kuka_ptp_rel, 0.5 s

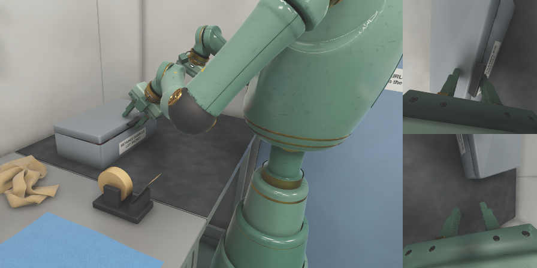R joints 7 3 -25 122 40 -131 -16, 398 -136 171, 42 -3 -91, 91 -6 42, 43. L joints 34 18 -65 94 27 -86 -3, 488 56 105, 64 -5 -77, -77 6 -64, 42. Torso joints 495. Base. Camera 57 779 455, 24 -88 -42, -95 -30 9

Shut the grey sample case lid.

R: PTP_REL {A1 0.00, A2 -0.03, A3 0.01, A4 0.03, A5 0.01, A6 -0.05, A7 0.01}
L: PTP_REL {A1 0.43, A2 0.34, A3 -1.29, A4 -0.52, A5 -0.30, A6 0.90, A7 0.88}
L: GRIP(42.3)
